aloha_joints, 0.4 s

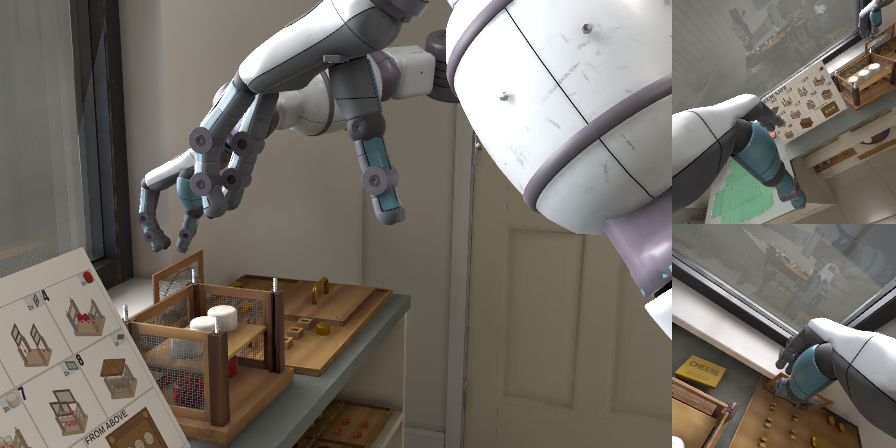R joints 134 26 -107 87 67 -62 71, 899 -17 205, 6 1 -100, 100 0 6, 17, tips 21 39 153, 34 77 154, 10 77 155. L joints 11 79 65 120 90 -103 19, 459 546 411, 0 1 -100, -100 2 0, 119, tips 21 14 152, 30 -130 154, 6 -130 154. Torso joints 427. Base. Camera 230 1171 543, 30 -93 -23, -95 -31 0
[0.197, 1.374, 1.140, 2.102, 1.575, -1.791, 0.340, 1.00, 0.021, 0.014, 0.152, 0.030, -0.130, 0.154, 0.006, -0.130, 0.154, 2.339, 0.454, -1.874, 1.515, 1.169, -1.080, 1.231, 0.14, 0.021, 0.039, 0.153, 0.034, 0.077, 0.154, 0.010, 0.077, 0.155, 0.427, 0.000, 0.000, 0.000]

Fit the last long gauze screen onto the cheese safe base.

[0.198, 1.376, 1.141, 2.101, 1.577, -1.792, 0.340, 1.00, 0.021, 0.014, 0.152, 0.030, -0.130, 0.154, 0.006, -0.130, 0.154, 2.313, 0.541, -1.893, 1.433, 1.194, -1.006, 1.089, 0.13, 0.021, 0.040, 0.153, 0.034, 0.076, 0.154, 0.010, 0.077, 0.155, 0.426, 0.000, 0.000, 0.000]
